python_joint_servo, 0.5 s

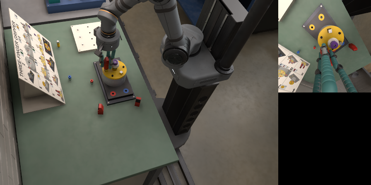R joints -40 72 18 124 -11 44 47, 432 -51 150, 1 0 -100, -100 0 -1, 29. Torso joints 808. Base. Camera 680 738 1138, -29 -49 -82, -93 33 12
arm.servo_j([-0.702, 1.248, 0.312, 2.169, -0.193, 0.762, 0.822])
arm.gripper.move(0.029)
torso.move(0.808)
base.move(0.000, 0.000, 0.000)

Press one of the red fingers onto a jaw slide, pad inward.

arm.servo_j([-0.713, 1.248, 0.341, 2.177, -0.196, 0.721, 0.847])
arm.gripper.move(0.021)
